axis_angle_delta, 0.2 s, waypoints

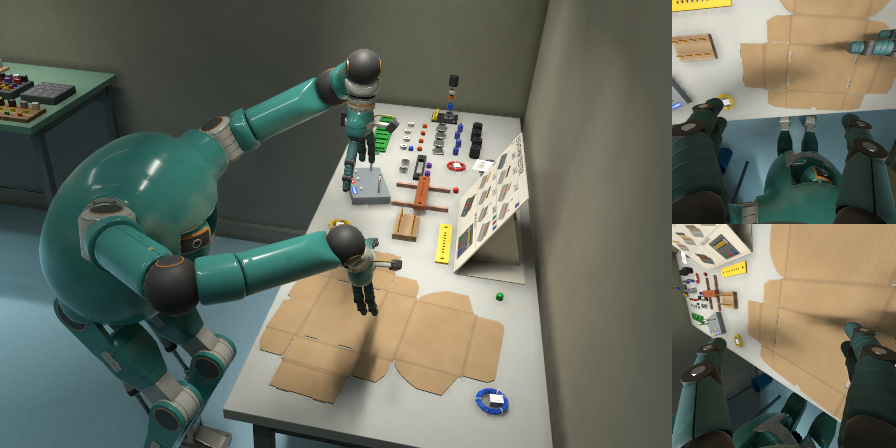R 588 -41 157, 5 67 -74, 18 -74 -65, 126, tips 0 -75 146, 12 74 147, -12 74 147. L 494 128 308, 0 0 -100, 0 -100 0, 126, tips 0 75 145, 12 -74 147, -12 -74 147. Base. Camera 844 -1061 943, -27 80 -53, 94 34 3

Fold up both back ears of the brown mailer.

right position: 1.0 -5.9 -2.7; rotation: -0.98 0.17 -0.12 17.7; index: 0.0 0.0 0.0; middle: 0.0 0.0 0.0
left position: 0.0 0.0 0.0; rotation: 0.22 0.95 0.21 0.1
base: 0.0 0.0 0.0
